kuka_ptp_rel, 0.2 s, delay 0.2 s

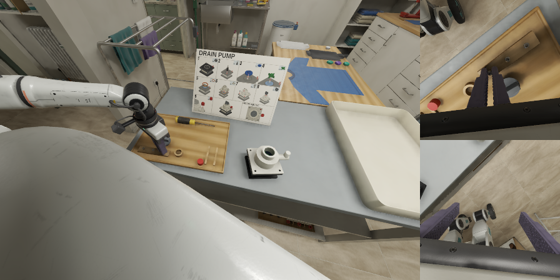R joints 136 75 -111 126 -67 102 -99, 321 -320 266, 0 0 -100, -50 -86 -1, 128. L joints 80 90 -100 128 -103 74 32, 304 381 36, 0 0 -100, 15 99 0, 10. Torso joints 373. Base. Head 32 52. Camera 134 40 525, 52 32 -79, 53 -85 0

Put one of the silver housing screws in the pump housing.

R: PTP_REL {A1 -0.25, A2 0.04, A3 -0.03, A4 0.11, A5 -0.21, A6 -0.18, A7 0.02}
L: PTP_REL {A1 4.94, A2 -5.36, A3 0.45, A4 1.81, A5 3.23, A6 4.42, A7 6.40}
L: GRIP(0.0)
SET_torso({t1 1.5})
